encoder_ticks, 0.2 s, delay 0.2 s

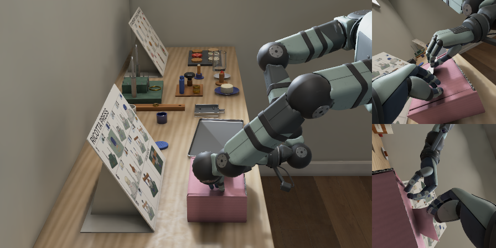R joints 82 -13 40 91 -1 105 -65, 495 83 970, 83 -17 -53, 55 35 76, 0, tips 15 39 102, 16 46 104, 3 43 105, -10 40 102. L joints 94 30 29 68 -28 -51 -73, 508 139 943, -27 -31 -91, -25 94 -25, 6, tips 12 -30 104, 17 -49 105, 4 -49 105, -11 -48 102. Torso joints 841. Base. Camera 551 1380 1638, 3 -92 -39, -100 -3 -2
2984,1894,2509,3088,2041,3239,1307,0,15,39,102,16,46,104,3,43,105,-10,40,102,3122,2391,2375,2820,1732,1471,1216,6,12,-30,104,17,-49,105,4,-49,105,-11,-48,102,841,0,0,2048

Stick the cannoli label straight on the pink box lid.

2968,1948,2575,3114,2044,3172,1257,0,16,59,91,17,24,92,4,36,101,-10,40,102,3116,2392,2374,2814,1735,1468,1218,7,12,-30,105,17,-49,105,4,-49,105,-10,-46,101,841,0,0,2048
